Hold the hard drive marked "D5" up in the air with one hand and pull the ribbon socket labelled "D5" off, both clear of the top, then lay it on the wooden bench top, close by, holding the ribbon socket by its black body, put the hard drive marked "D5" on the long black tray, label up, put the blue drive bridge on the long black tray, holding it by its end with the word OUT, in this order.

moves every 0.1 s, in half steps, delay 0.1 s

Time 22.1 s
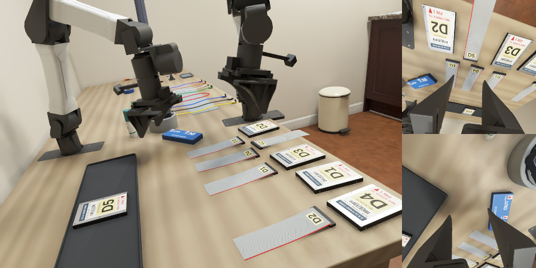C523 R454567424499600503544498590075 L530557408478597493538502407059

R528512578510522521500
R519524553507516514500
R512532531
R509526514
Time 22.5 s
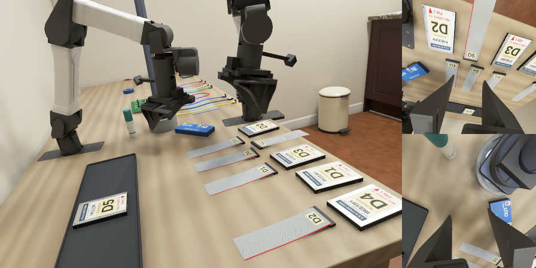C523 R459568437487599509557499582075 L530557408478597493537502407059

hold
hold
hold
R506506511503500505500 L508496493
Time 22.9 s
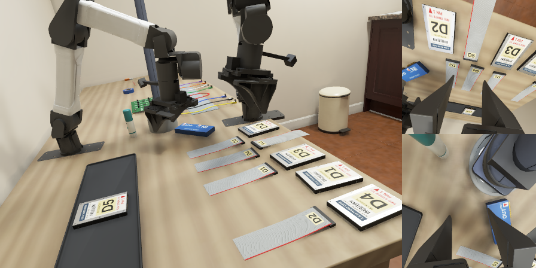C523 R460570438488599510558499582075 L530557408478597493537502407059

R519502518505498507500 L517496487502500500500
R539502529506496509500 L532496476
R554504536508496512500 L542496468
R558508545510494512500 L547496461500500502500
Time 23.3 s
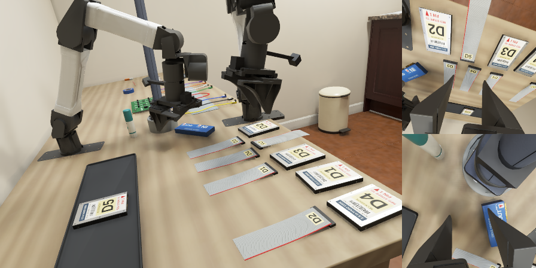C523 R464571441484598512556500583075 L534557406478597494538503407059

R548514551510494512500 L546496459498500502500
R537520549508494512500 L538496465
R524526540 L526496473
R513532525 L514496483
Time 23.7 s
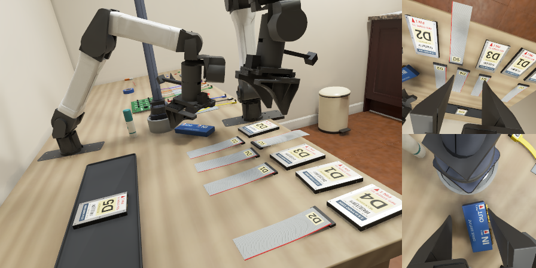C523 R472573448477596515553499585075 L541556399479597493538502407059

R503534513
R505530507
R501524506502500502500
R497518505
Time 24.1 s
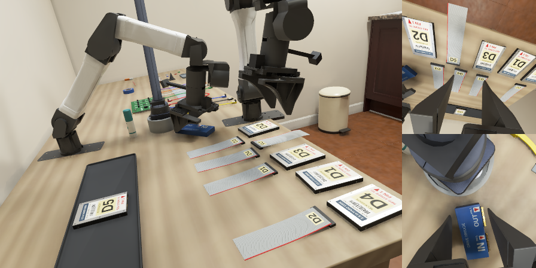C523 R474577449477596516553499585075 L542556398479597493538502407059

hold
hold
hold
R499502504502500500500
R501494504500500498500
R501492504501500496500
R501490504
hold
R503486503
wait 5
R505486505
R505484505
R505482503501500494500
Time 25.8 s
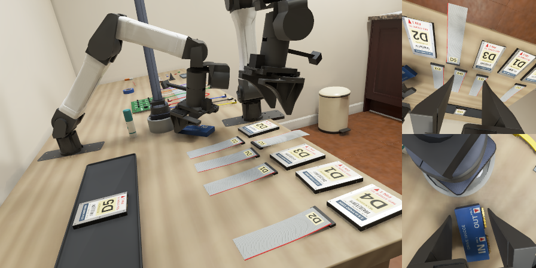C523 R473577450477596516553499585075 L542556398479597493538502407059

hold
hold
R503486505
hold
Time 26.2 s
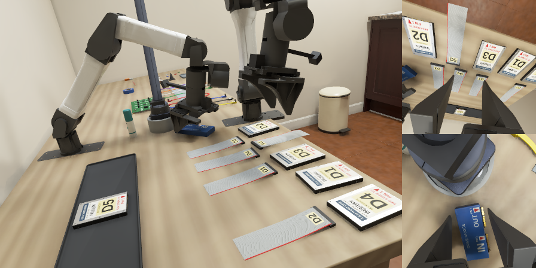C523 R473576450477596516553499585075 L542556398479597493538502407059

hold
hold
R503488505501500496460
R503488505501500496460
R503488503501500496460
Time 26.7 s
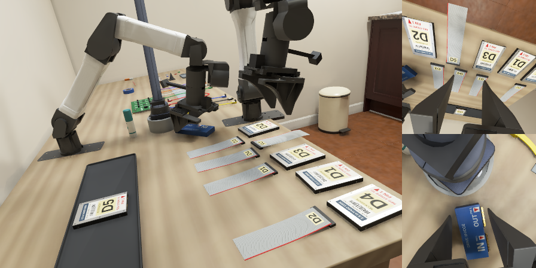C523 R473576450478596516553499585066 L542556398479597493538502407059

R503488503501500496460
R503486503501500496490
R501478494501502496490
R499466484500502498490
R493452466498506498500
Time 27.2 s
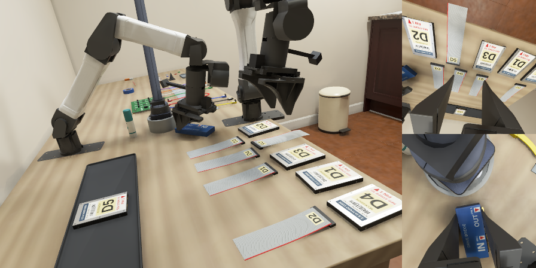C523 R473576449477596516553499584049 L542556398479597493538502407059

R489444447499512496500
R475448425499520494500
R456462411499526496500
R430476405498532498500
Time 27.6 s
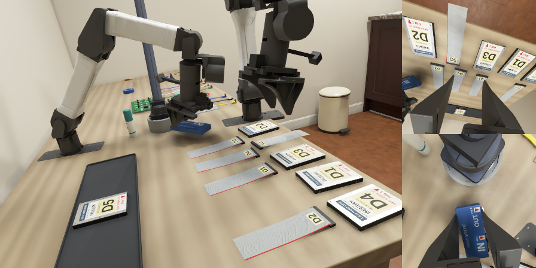C523 R471570440479596517560499580049 L542556398479597493538502407059

R416486404498538500500
R408490405498540500500
R407492407498542498500
R407492409498542498500
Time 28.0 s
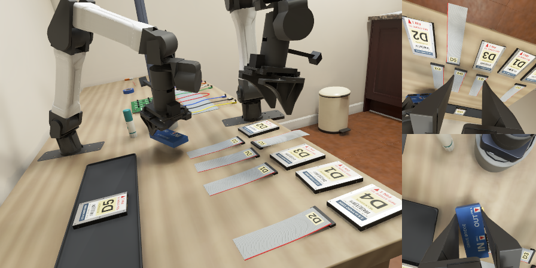C523 R457569423483596521577500564049 L542556398479597493538502407059

R407492409498542498500
R405492408498542498500
R405492410498540498500
R411502420500536500500
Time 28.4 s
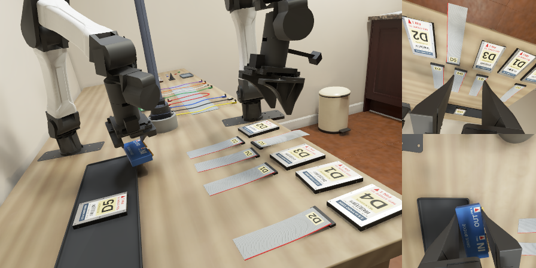C523 R442568407490596524591499542049 L542556398479597493538502407059

R426512435502530500500
R448518456502522500500
R469516475
R484512488
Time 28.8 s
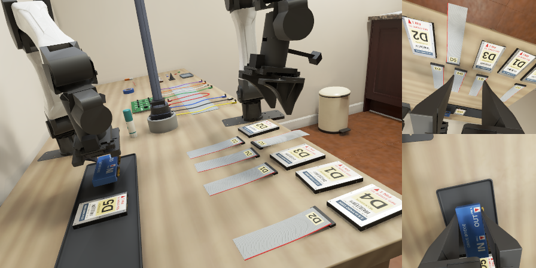C523 R430571397494596526597499526049 L542556398479597493538502407059

hold
hold
hold
R497512503502500498500
R497518503505502497500
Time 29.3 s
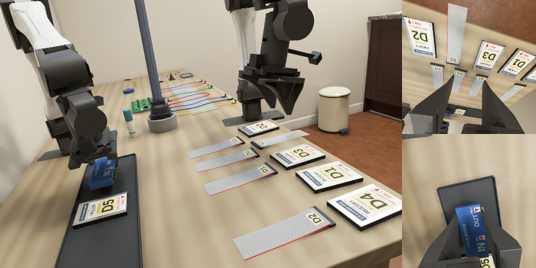C523 R430571396494596526597499525049 L542556398479597493538502407059

R499524506
R499528504505502497500
R500526502
R500524502
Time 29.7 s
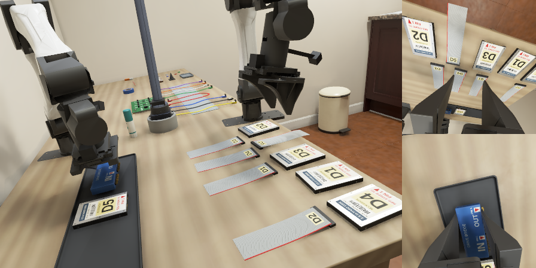C523 R430575396496596527597497524049 L542556398479597493538502407059

R500518502
R500518502
R500518502504500499500
hold
hold
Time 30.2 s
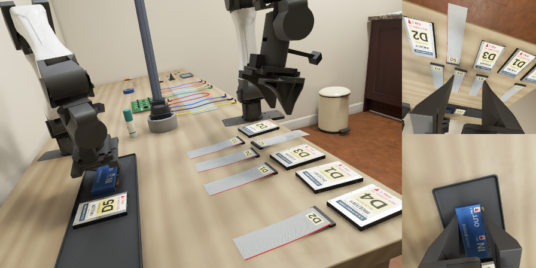C523 R430576396497596528597496524049 L542556398479597493538502407059

R500520502502500500522
hold
hold
hold
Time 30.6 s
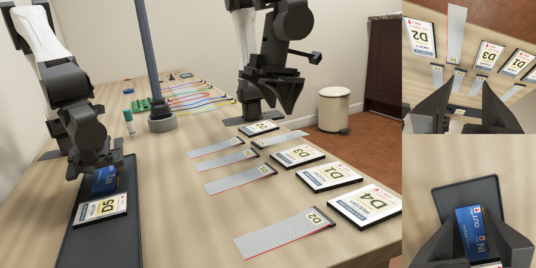C523 R430577396497596527597496524071 L542556398479597493538502407059

R500498502502500500500
R503474503500500500500
R500450510496500501500
R493430521491500502500
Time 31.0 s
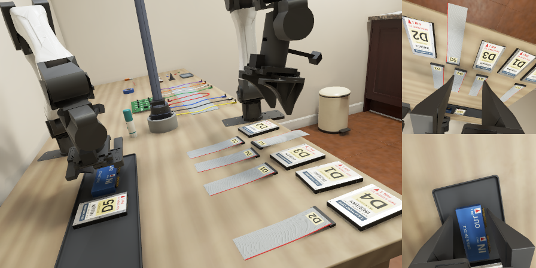C523 R429576397496596529597497524071 L542556398479597493538502407059

R489418534485498501500
R487414542480498498500
R485422544478500497500
R483440541484500501500
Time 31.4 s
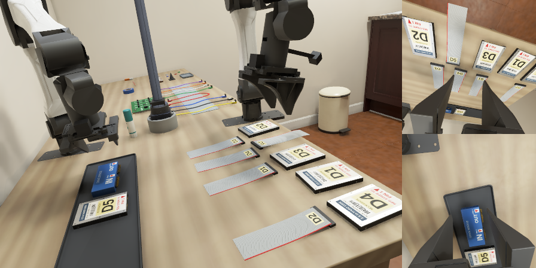C523 R428563402496598520597498525071 L542556398479597493538502407059

R485464532491500502500
R490482520
hold
hold
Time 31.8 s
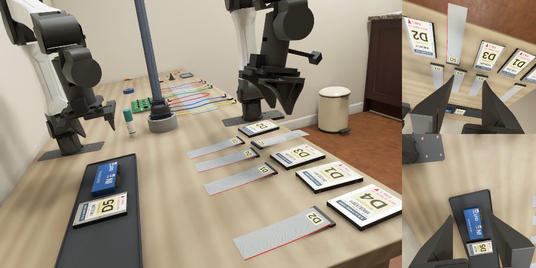C523 R427557406497599514597500525071 L542556398479597493538502407059

hold
hold
hold
hold
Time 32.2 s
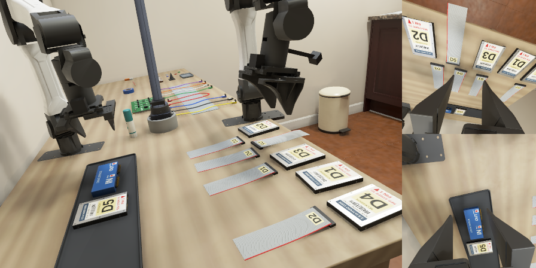C523 R427557406497599515597500525071 L542556398479597493538502407059

hold
hold
hold
hold
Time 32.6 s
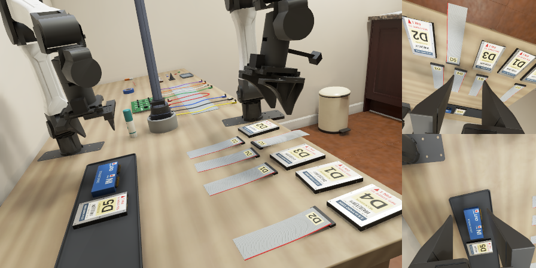C523 R427557406497599515597500525071 L542556398479597493538502407059

done
